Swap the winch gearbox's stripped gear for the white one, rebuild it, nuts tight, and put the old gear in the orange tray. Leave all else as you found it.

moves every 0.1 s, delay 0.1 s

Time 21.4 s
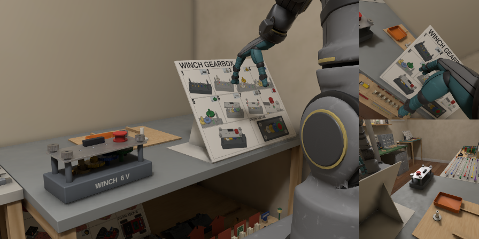C512 R542517453500600500440500580081t513490603i518589604m503590605e549459357

hold
R497500500
R487499498498499500500
R468499493496499500500
R446497486493498499500
R424495477492498498500
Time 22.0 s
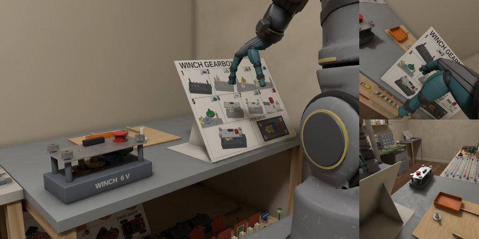C512 R536517452500600497439502580081t513490603i518589604m503590605e548459356

R407492467492498496500
R396489456494499496500
R392485446497499496500
R394482438501500497500
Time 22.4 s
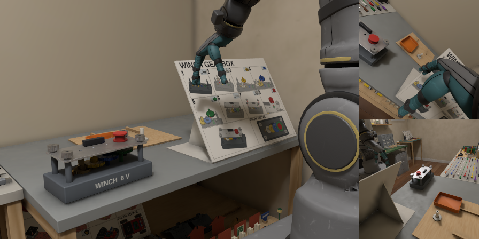C512 R512515443504599490438510578081t513490603i518589604m503590605e546458353

R401479433504500499500
R412477431507500502500
R426477435508500505500
R442479444507500506500
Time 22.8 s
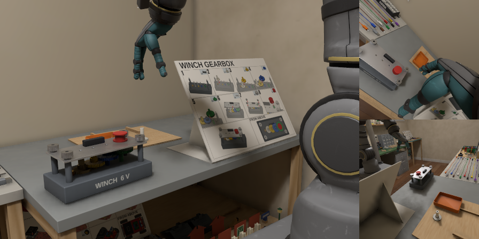C512 R477508419506600494438508578081t513490603i518589604m503590605e546457345

R460484458505500506500
R476490474
hold
hold
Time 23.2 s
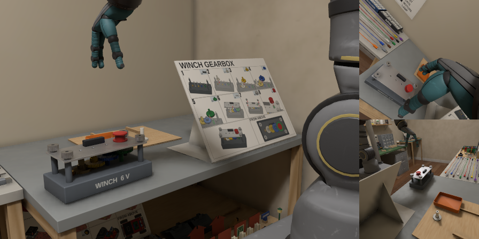C512 R464503406500600500438500578081t513490603i518589604m503590605e547457343

hold
R500499501500499500500
hold
B501499500
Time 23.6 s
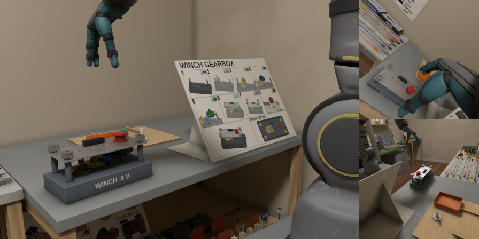C512 R463503405500600500438500578081t513490603i518589604m503590605e547457343

R501500501 B505493503
B514483508
B524471514
B532461518
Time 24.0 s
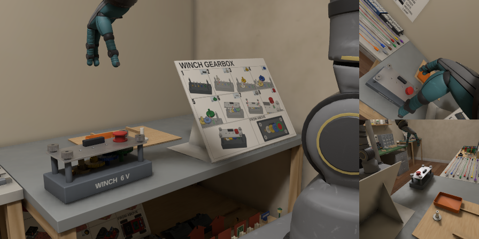C512 R464503407500600500436500577081t513490603i518589604m503590605e548457347

B535456520
B536455520
B533459519
B527467515
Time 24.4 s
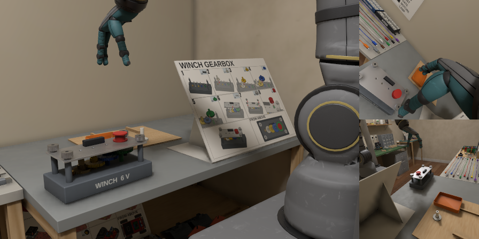C512 R465503424500600500432500574081t513490603i518589604m503590605e552457367

B517479510
B507491504
hold
hold
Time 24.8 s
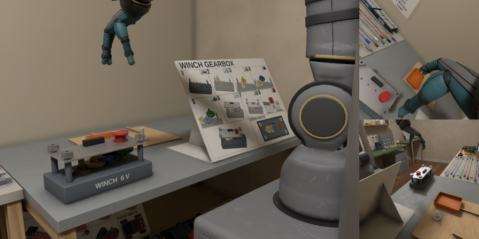C512 R465503433500600500430500572081t513490603i518589604m503590605e554457379

hold
hold
hold
hold
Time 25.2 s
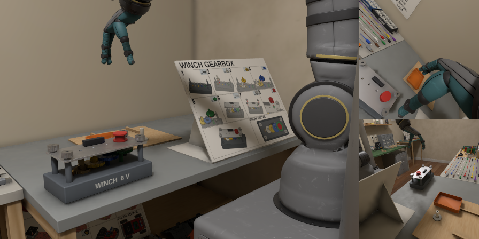C512 R465503433500600500430500572081t513490603i518589604m503590605e554457379

R500502501
R500509501e500509500
R500518501e500518500
R500527501e500526500
R500533501e500528500
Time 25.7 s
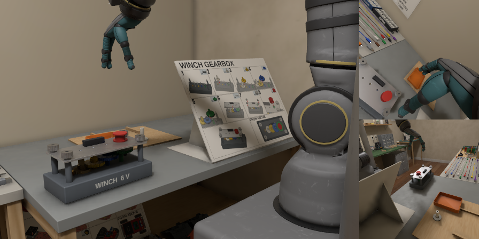C512 R465507433500600500430500572081t513490603i518589604m503590605e554459379

R500532501e500528500
R501531501e500528500
R501529501e500528500
R501528500e500528500
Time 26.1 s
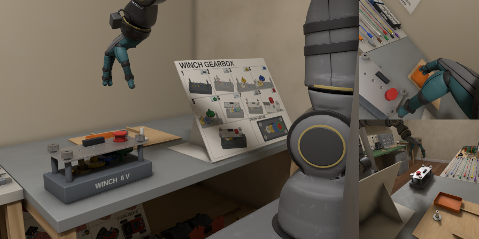C512 R465518433500600500430500572081t513490603i518589604m503590605e554470379

R500524500e500528500
R500518500e500526500
hold
hold
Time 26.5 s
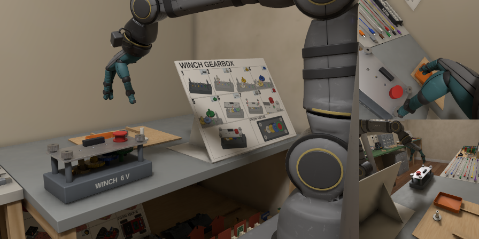C512 R465525433500600500430500572081t513490603i518589604m503590605e554478379

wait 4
Ri501500500
Ri502500500m501500500
Rm502500500
hold
hold
hold
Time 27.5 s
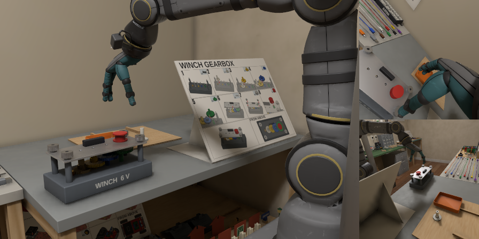C512 R465525433500600500430500572081t513490603i520589604m505590605e554479379

hold
R500503501t500502501i500495501m500498500
R500508502t500507501i500490501m500492500
R500518502t500512501i500486501m500488500
R500526502t500512501i500488500m500488500
R500532501i500490500m500488500
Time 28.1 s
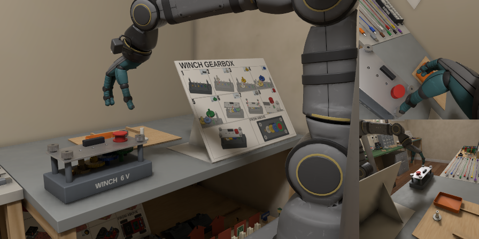C512 R465528433500600500430500572069t513497604i520576606m505580605e554479379

R500533501t500505499i500496500m500495500
R500528501t500503498i500497500m500495500
R500521501t500501500i500499500m500499500
R500512501t500512500i500491499m500490499
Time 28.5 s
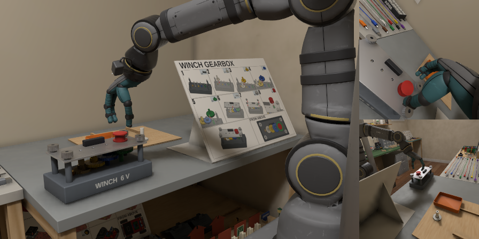C512 R465539433500600500430500572052t513506605i520569606m505571605e553479380

Rt500501500i500499500m500498500
Rt500501499m500499500
Rt500499499
Rm500501500
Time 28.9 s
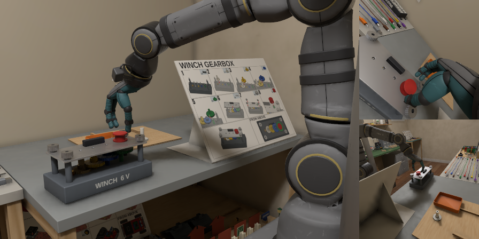C512 R465540433500600500430500572046t513510604i520568606m505569605e553479380

hold
hold
hold
R500499502
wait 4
R500503500
R500507500
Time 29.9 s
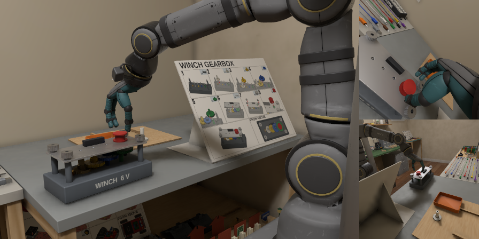C512 R465540434500600500430500572046t513510604i520568606m505569605e553479380

R500511499
R500514500t500503500i500497500m500497500
R500514500t500504500i500499500m500499500
R500512501t500510499i500495499m500496499
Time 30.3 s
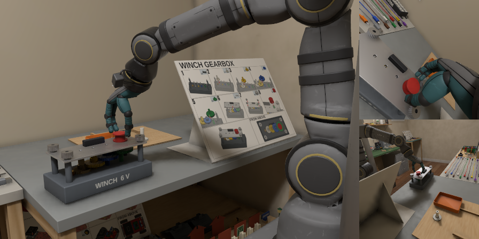C512 R465543433500600500430500572043t513511604i520567606m505567605e552479380

Rt500501500i500499500m500499500
Rt500507499i500495499m500495499
Rt500497501i500500501m500499501
Rt500500501i500498500m500498500
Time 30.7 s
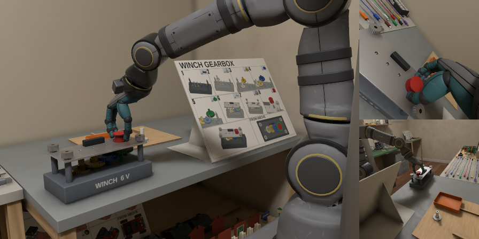C512 R464546433500600500430500572033t513518604i520563605m505564605e552479381

Rt500502500i500496500m500496500
Rt500505500i500494500m500495500
Rt500505500m500496500
Rt500504500i500495500m500496500
Rt500504500i500494500m500496500
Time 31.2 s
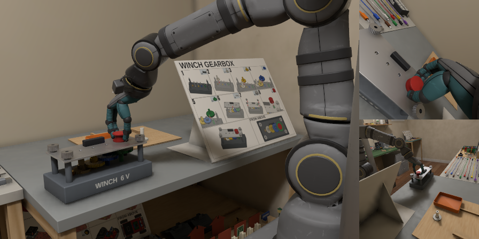C512 R464546433500600500430500572026t513520604i520558606m505559605e552479381

Rt500499500i500499500m500496500
Rm500496501
Rt500506499i500496499m500499500
Rt501515497i499492498m500496498
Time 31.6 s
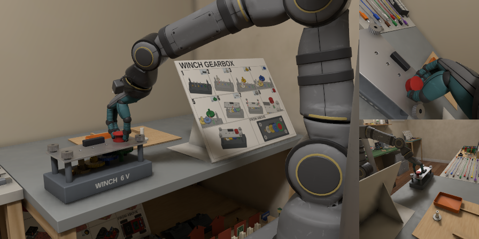C512 R464546433500600500430500572025t513519605i520557606m505556606e552479381

Rt501516496i499491498m500494497
Rm500493497
Ri499490497m500491496
Rt502513496
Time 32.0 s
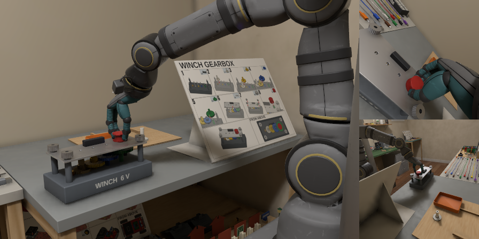C512 R464546433500600500430500572021t512523604i520556606m505557606e552479381

Rt502514496
Rt502515496
hold
R500498500t502516495m499490496
R500496500i498490497
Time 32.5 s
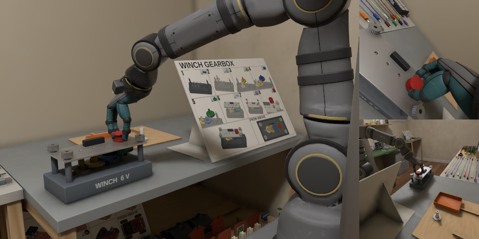C512 R464546433500600500430500572020t512523604i521555605m505556605e552479381

R500494500
R501492500t503517495
R501492500
R501492500
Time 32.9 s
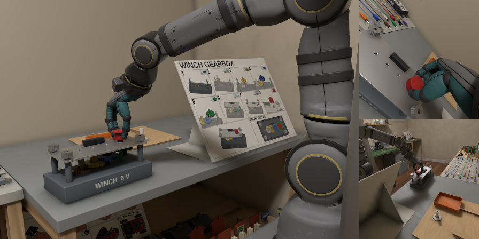C512 R464544433500600500430500572020t513523604i520555605m505556605e552479380

R501492500t502518495i498489497m500489496
R500491500i498488497
R500490501t502519494
R500489501
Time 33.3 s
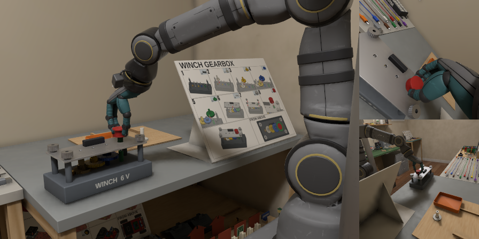C512 R464543433500600500430500572020t513523604i520555605m505556605e552479380

R501493501
hold
hold
hold
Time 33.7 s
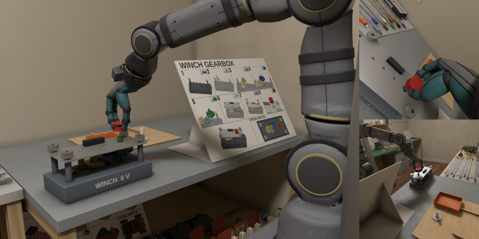C512 R465540433500600500430500572020t513523604i520554605m505556606e553479380

hold
R502498505
R505497510500501500500
R512499521500504500500
R519502532501508500500
